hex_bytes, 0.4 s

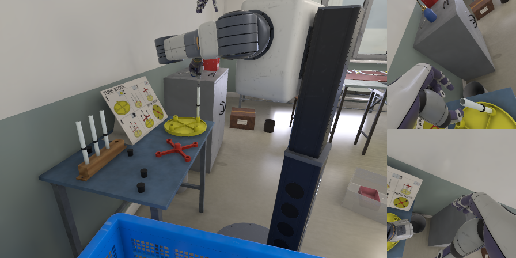R 70 -100 1303, 0 100 0, -78 0 63, 96, tips 15 -12 123, 21 106 124, 4 106 125, -13 107 122, -28 104 102. L 31 265 1273, -4 100 2, 1 2 -100, 24, tips 15 -20 125, 15 -74 126, 6 -43 76, -10 -40 66, -21 -39 60. Base. Camera 1273, 0 41 91, 100 -1 0

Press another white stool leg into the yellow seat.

8008008008008008000008008008008008008008008008008008008008008008008008008008008008000007FE9547D78626C67E27F8525A09800800800800800800800800800
